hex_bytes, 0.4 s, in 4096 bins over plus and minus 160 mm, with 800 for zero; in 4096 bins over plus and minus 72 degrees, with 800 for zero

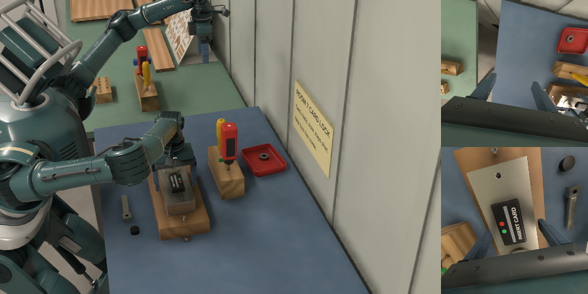R -156 1017 1343, 0 100 0, -97 0 -23, 95. L -77 810 1775, 0 100 -1, 20 -1 -98, 74. Base. Camera 1932, -1 55 83, 100 2 0

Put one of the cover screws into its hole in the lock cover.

7FE801782800800800211800800800800800800534800800800
